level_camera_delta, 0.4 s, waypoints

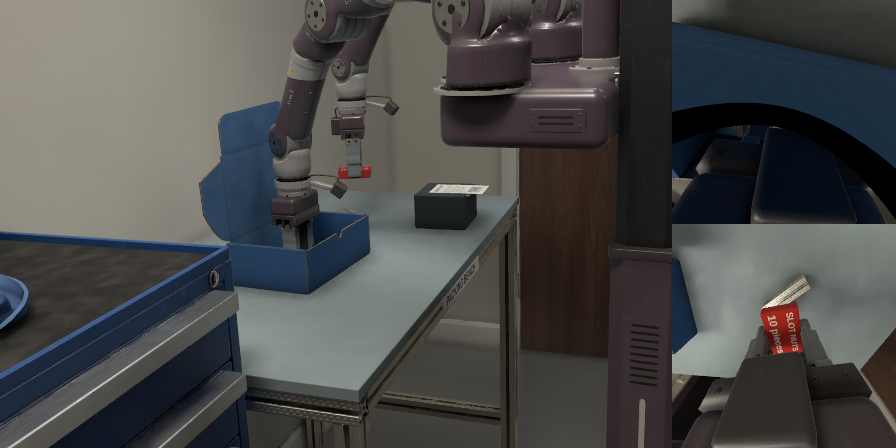R 19 363 1798, -1 100 0, 7 0 100, 45. L -97 464 1494, 0 100 0, 46 0 89, 35. Base. Camera 1266, -2 26 97, 100 6 0

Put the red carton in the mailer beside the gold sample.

R497499441500511500499 L500445497500501500500 B500500500
